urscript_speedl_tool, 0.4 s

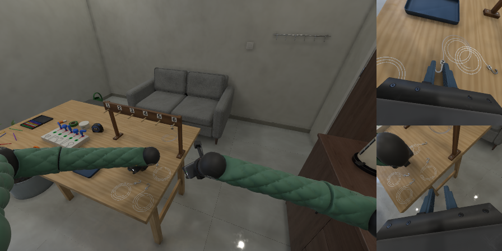R 1 563 505, -38 72 58, 83 0 55, 24. L -311 697 630, -65 70 31, 43 0 90, 18. Camera 729, 0 56 83, 100 0 0

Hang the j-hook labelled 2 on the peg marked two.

speedl(in_tool([0.000, 0.000, -0.002, 0.00, 0.00, 0.00]), a=5) # right
rq_move(199) # right
speedl(in_tool([0.024, -0.010, -0.003, -0.18, -0.07, 0.18]), a=5) # left
rq_move(254) # left
